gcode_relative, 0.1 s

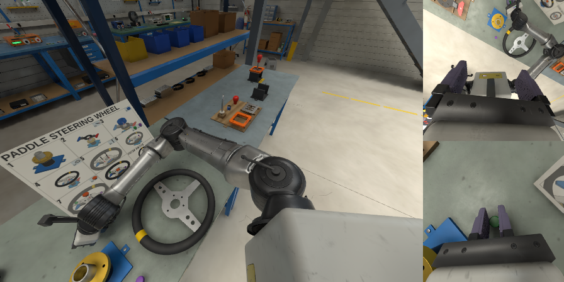R 605 -141 24, 62 29 -73, 42 -91 0, 20. L 445 -7 598, 3 -4 -100, -18 -98 4, 94. Base. Head -85 46. Camera 166 -80 584, 6 -69 -72, -100 -8 0

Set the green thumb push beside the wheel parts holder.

T1 G91 G1 X0.9 Y1.1 Z7.0 A0.0 B0.0 C0.0 S0.0
